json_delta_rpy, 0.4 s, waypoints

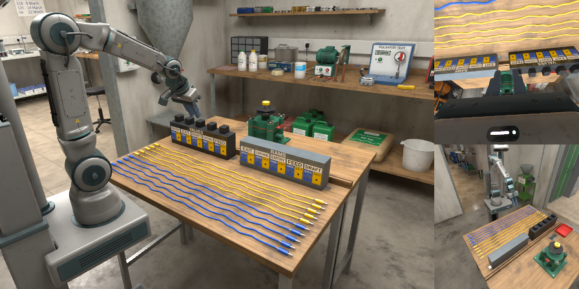R 497 24 299, 49 7 -87, -14 99 1, 22. Base. Camera -186 -860 664, 61 68 -41, 73 -68 -4

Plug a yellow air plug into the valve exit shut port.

{"arm": {"position": {"x": 16.2, "y": 127.7, "z": -46.6}, "rotation": {"roll": 0.0, "pitch": -0.1, "yaw": 26.2}}, "base": {"forward": -0.2, "left": 0.0, "turn_left": 0.0}}
